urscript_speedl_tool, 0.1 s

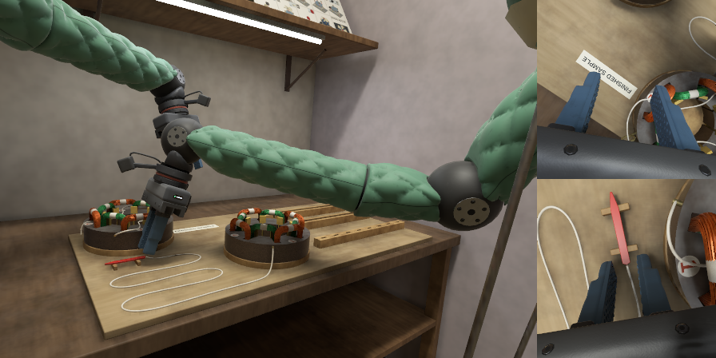R -215 231 595, -27 94 -20, -59 0 81, 21. L -185 99 788, 33 93 -18, -50 0 -87, 50. Base. Camera 1115, 1 15 99, 100 -6 0

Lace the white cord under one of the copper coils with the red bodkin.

speedl(in_tool([-0.008, 0.002, 0.040, 0.00, 0.00, 0.00]), a=5) # right
rq_move(205) # right
speedl(in_tool([0.000, 0.000, 0.000, 0.00, 0.00, 0.00]), a=5) # left
rq_move(140) # left
set_base([0.000, 0.000, 0.00])
